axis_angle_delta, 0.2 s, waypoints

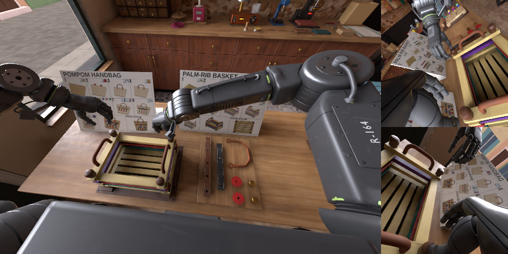R 393 139 160, -1 -1 -100, 37 93 -1, 39, tips 12 13 104, 17 64 105, 3 64 105, -11 65 103, -23 66 92. L 384 363 212, 0 0 -100, -36 93 0, 38, tips 12 -14 105, 18 -65 105, 4 -65 105, -11 -65 102, -24 -66 92. Base. Camera 126 9 572, 59 6 -80, 10 -99 0

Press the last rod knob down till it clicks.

right position: 0.1 0.0 0.2; rotation: 0.94 -0.34 -0.04 0.8; gripper: 3.7; thumb: 0.0 0.1 0.0; index: 0.0 0.0 0.0; middle: 0.0 0.1 0.0; ring: 0.0 0.0 0.0; little: 0.0 0.0 0.0
left position: 0.0 0.0 0.1; rotation: 0.45 -0.09 0.89 0.4; gripper: 3.8; thumb: 0.0 0.0 0.0; middle: 0.0 0.0 0.0; ring: 0.0 0.0 0.0; little: 0.0 0.0 0.0
base: 0.0 0.1 0.0
